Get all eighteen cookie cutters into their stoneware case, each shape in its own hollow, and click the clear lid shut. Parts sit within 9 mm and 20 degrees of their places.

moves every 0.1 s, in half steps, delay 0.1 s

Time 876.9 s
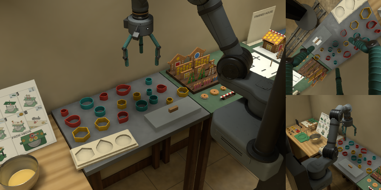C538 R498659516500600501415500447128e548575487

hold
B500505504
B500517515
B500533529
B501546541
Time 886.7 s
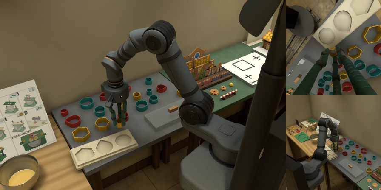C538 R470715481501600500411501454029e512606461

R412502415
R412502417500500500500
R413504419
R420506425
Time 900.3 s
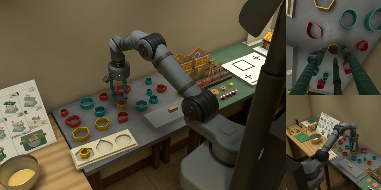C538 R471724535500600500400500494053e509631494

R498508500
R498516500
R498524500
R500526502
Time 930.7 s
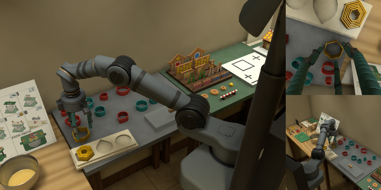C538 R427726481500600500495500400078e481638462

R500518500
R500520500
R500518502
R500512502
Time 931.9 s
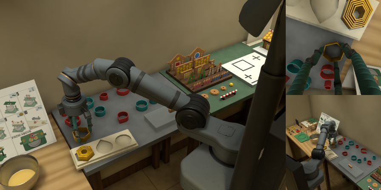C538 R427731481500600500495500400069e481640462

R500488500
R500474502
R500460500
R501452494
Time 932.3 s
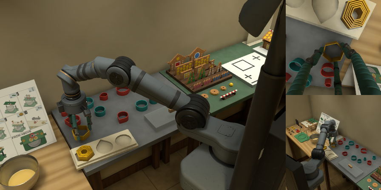C538 R428727481500600500495500400069e481638462

R508454473
R516462448
R524472419
R529482404
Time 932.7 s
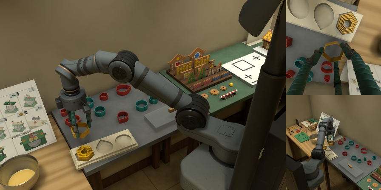C538 R430718474499600500495500400069e484631458

R532492401
R530502410
R521512433
R513518460
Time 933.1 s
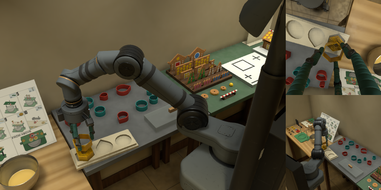C538 R436717454499600501495501400069e489620447

R506512481
R501504494
R500500500
hold
hold
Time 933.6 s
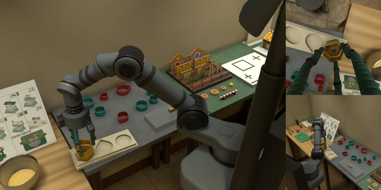C538 R437719450500600500495500400069e490619445

R501502504500502500500
R501504506500504500500
R499506504
R500508502
R500512500
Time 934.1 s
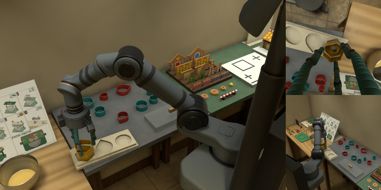C538 R437720451500600500494500400069e489620445

R500516500
R500518500
R500520500
R500512498
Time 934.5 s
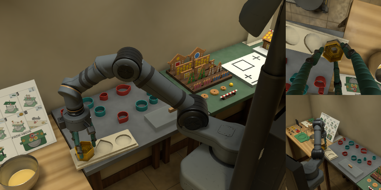C538 R437723451500600500494500400069e488621445

R499504496500498500500
R499500496
R499500496
hold
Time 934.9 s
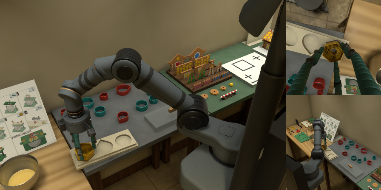C538 R437725450500600500495500400069e488622445

hold
R500506502
R502514502
R502518500
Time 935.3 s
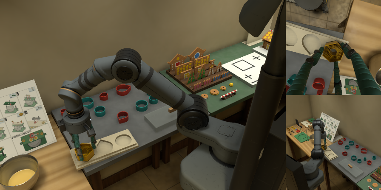C538 R437725450500600500495500400069e487622445

R500514500
hold
hold
R498502500500500500510
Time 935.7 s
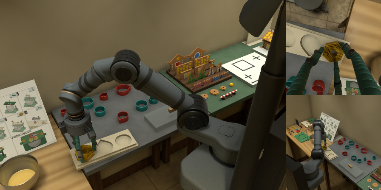C538 R437728450500600500494500400069e486623445

R500502500500500500508
hold
hold
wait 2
R500500500
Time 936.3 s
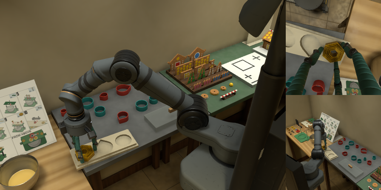C538 R437728450500600500495500400077e486623445

hold
R498496500
R500488500
R500478500
R500470500
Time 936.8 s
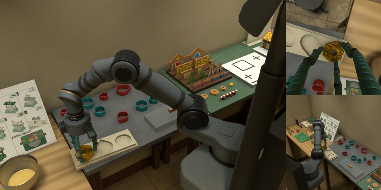C538 R437727450500600500495500400077e487622445

R508472512500500500497
R523478536
R541484564500502500493
R554488588
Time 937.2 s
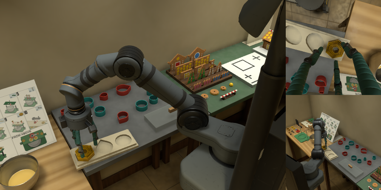C538 R439722453500600500495500400074e490619447

R562492600500502500495
R565496605500502500500
R565496603500504500494
R565498603
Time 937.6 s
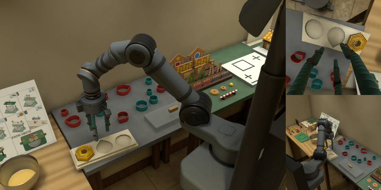C538 R452720474499600500493500400066e500615459

R565500605500502498494
R563500604500502498500
R563500604500502498494
R563502602500504500500
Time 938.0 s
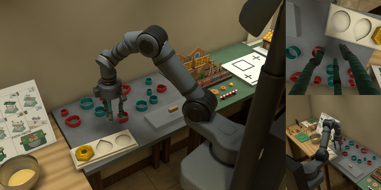C538 R467719499500600500491500400055e512614475

R565502603500504500494
R565502603
R563504604502502500494
R563506604
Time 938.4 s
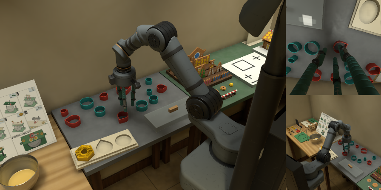C538 R480719518500600499489499401047e518616485

R563504604500502500494
R563506604500504500500
R563508602
R562510600
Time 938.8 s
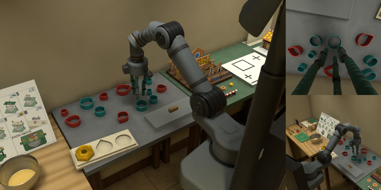C538 R494721541500600499487499401037e526622499

R551512585502502500500
R536516561
R521512533
R508506512
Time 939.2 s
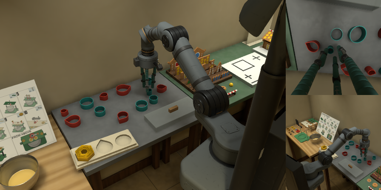C538 R506724560500600499486499401037e533632511

hold
hold
hold
hold
hold
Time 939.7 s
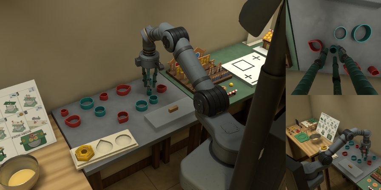C538 R506724560500600500486500401037e533632511

R498500500
hold
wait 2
R500508502
R500516502
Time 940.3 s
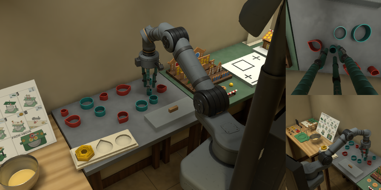C538 R506724560500600500486500401037e532633511

R500522502
R500526500
R500522500
R500514500
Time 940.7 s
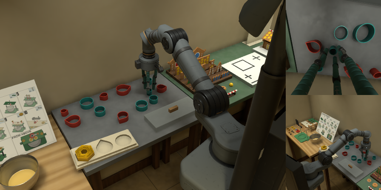C538 R506729560500600500486500401037e532635512

R500508500
hold
hold
R500498500500500500489
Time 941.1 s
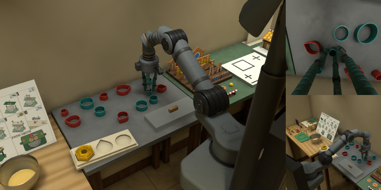C538 R506731561500600500486500401037e532635512

hold
hold
hold
hold
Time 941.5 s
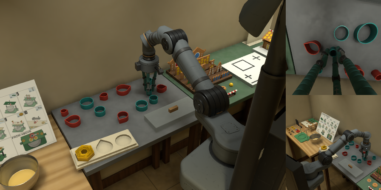C538 R506730560500600500486500401029e532635512

R500488500
R500474500
R500460500
R499454496
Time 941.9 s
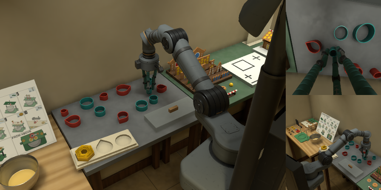C538 R506725561500600500486500401029e532633511

R490460471
R480470440
R472480414
R467484398
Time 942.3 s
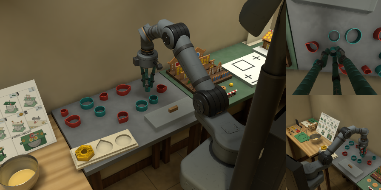C538 R502719549499600500486500401029e531623503

R466488394
R466492394
R467494392
R467494392498500498500
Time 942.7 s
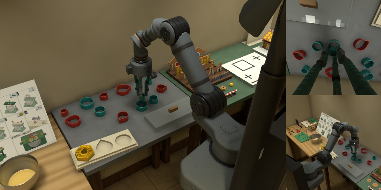C538 R496717530499600501486501401029e529614492

R464496394e486474442
R464498394
R468498395
R466498394
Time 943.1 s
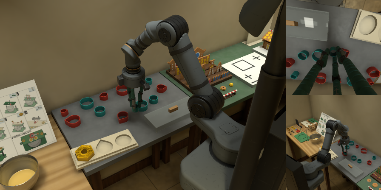C538 R487716504500600501486501401029e525606475

R464500394
R466502394
R467504398
R469508407
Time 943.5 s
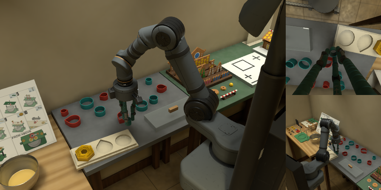C538 R480716484500600501486501401029e522604465

R476512431
R485514456
R494508480
R499502494
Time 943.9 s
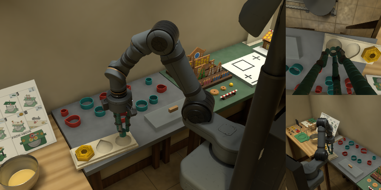C538 R476719470500600500486500401029e517604458

hold
hold
hold
hold
R500508500
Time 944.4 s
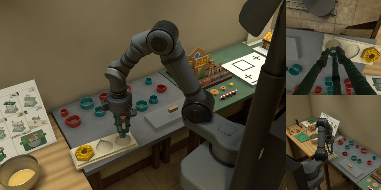C538 R476719470500600500486500401029e517604457

R500516498
R501524496
R500528498
R502528498
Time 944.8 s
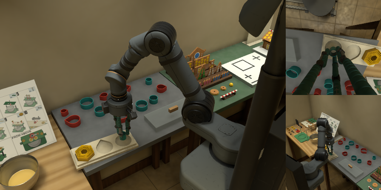C538 R476722470500600500486500401029e515605458

R502524500
R500518500
R500512500500500500509
hold
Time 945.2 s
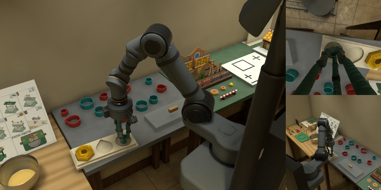C538 R476728470500600500486500401030e511607459

hold
hold
R500498500
R500492500
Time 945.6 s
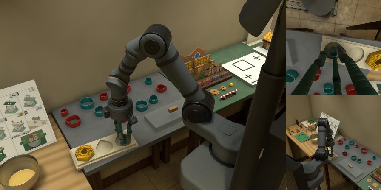C538 R476728470500600500486500401038e511607459

R500482500
R500474500
R501472504
R506474528502500500500
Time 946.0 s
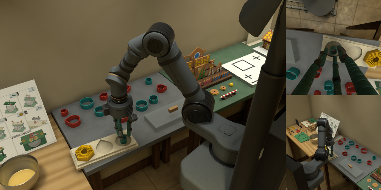C538 R476722470500600500486500401038e514605458

R514480558
R523486591503500503500
R528490613505500503503
R531492620506500501500
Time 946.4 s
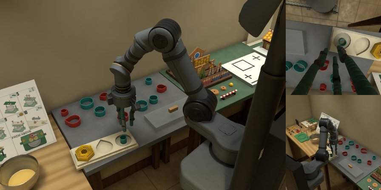C538 R480719488498600503486502401039e520605466

R530494621506502501500
R530498621507500504500
R530500621507500504500
R530498621508500502500
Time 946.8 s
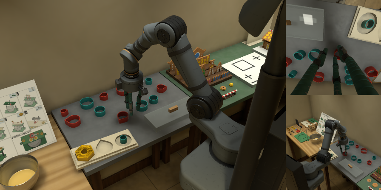C538 R487718514497600507486506401041e525608479

R530498623508500502503
R530500621507500504500
R530502621507500504503
R530504621507500504500
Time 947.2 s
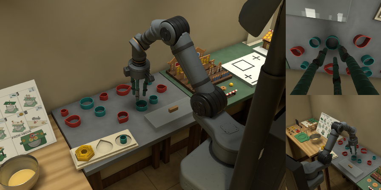C538 R493718537495599510486509401045e529613489

R528504621507502504500
R528504623507502504500
R528506621508500502500
R529508619508500502500
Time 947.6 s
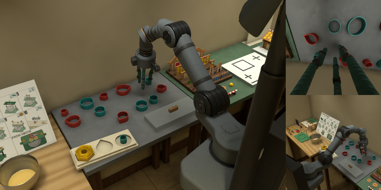C538 R501719566494599514485513402045e533627507

R526510612507500504500
R519514588507500504500
R511514560
R502508529
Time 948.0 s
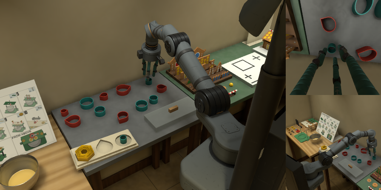C538 R506722585492598517485516403045e536644518

R498502510504500501500
hold
hold
R496510501
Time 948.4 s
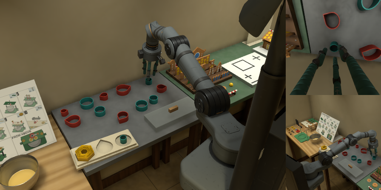C538 R506722586492598519485518403045e536645518

R496520501
R496530499
R498532500
R500528500
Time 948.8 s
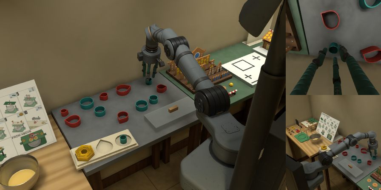C538 R506728586492598519485518403045e535647519

R500518500500500500490
R500510500
hold
hold
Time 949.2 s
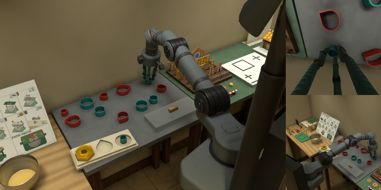C538 R506730586492598519485518403038e535648519

R500498500
R500488500
R500474500500500500497
R500460500
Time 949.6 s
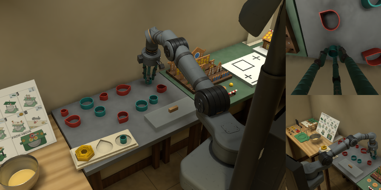C538 R506729586492598519485518403038e535648519

R499452496
R493460468
R486474435e507414459
R478480407
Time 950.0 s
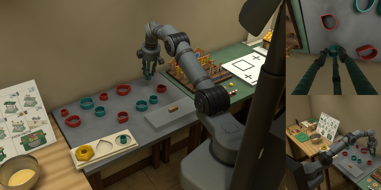C538 R504720579492598519485518403038e536635514

R475484390
R472490379
R472494377
R474496377
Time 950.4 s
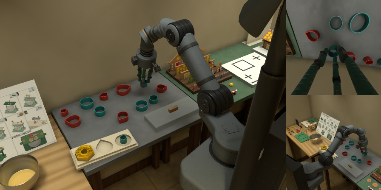C538 R497717555491598520485519403038e535618498

R474498377
R472498377
R472498379
R472498379
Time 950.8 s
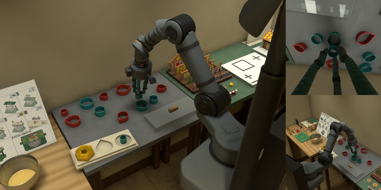C538 R492716532491598520485519403038e533610487

R472500379
R472500379
R472500379
R469502380498500498500
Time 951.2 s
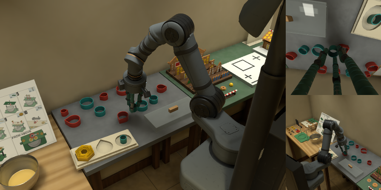C538 R485716506491598520485518403038e530604472

R471504381
R473506383
R473508390
R479510411
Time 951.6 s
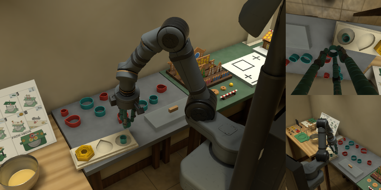C538 R479716481492598520485518403038e525601458

R485514437
R493510468
R496504489
hold
